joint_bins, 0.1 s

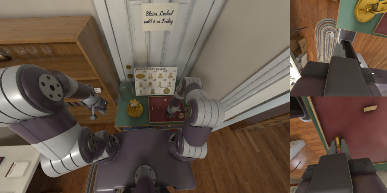R joints 8 28 71 78 -13 3 -86, 343 -241 47, 0 0 -100, 100 1 0, 18. L joints 18 -9 25 133 2 30 -20, 279 240 325, 0 0 -100, 0 -100 0, 0. Torso joints 917. Base. Camera 20 -24 901, 54 -1 -84, -3 -100 -1

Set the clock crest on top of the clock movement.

128 127 129 126 126 129 131 49 128 128 128 128 128 128 128 0 128 128 128 128
